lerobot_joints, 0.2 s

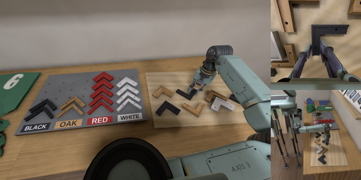R joints 94 93 -85 90 -87 95 -134, 590 -421 31, 0 -1 -100, 77 64 0, 29. Torso joints 621. Base. Head -8 50. Camera 232 -11 526, 64 -9 -77, -14 -99 0
{"j1.pos": 94.2, "j2.pos": 93.0, "j3.pos": -84.6, "j4.pos": 90.2, "j5.pos": -87.3, "j6.pos": 95.3, "j7.pos": -133.6, "grip.pos": 25, "t1.pos": 620.7, "forward.pos": 0.0, "left.pos": 0.0, "turn_left.pos": 0.0, "pan.pos": -8.1, "tilt.pos": 49.9}

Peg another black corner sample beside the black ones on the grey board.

{"j1.pos": 94.2, "j2.pos": 92.8, "j3.pos": -84.7, "j4.pos": 90.2, "j5.pos": -87.4, "j6.pos": 95.2, "j7.pos": -133.6, "grip.pos": 13, "t1.pos": 620.7, "forward.pos": 0.0, "left.pos": -0.1, "turn_left.pos": 0.0, "pan.pos": -8.0, "tilt.pos": 49.9}
